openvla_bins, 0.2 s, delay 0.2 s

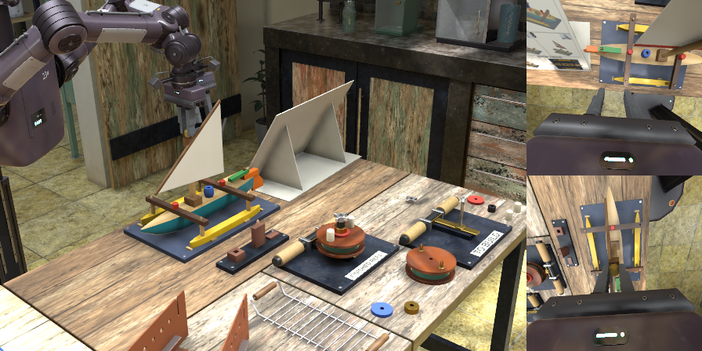R -198 -120 1686, 2 91 41, -75 -26 61, 16. L -173 -171 1876, 20 94 27, -66 33 -67, 34. Base. Camera 1677, -3 -91 -42

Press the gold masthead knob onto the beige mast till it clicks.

128 130 128 128 128 128 0 128 128 128 128 128 128 80 128 128 128
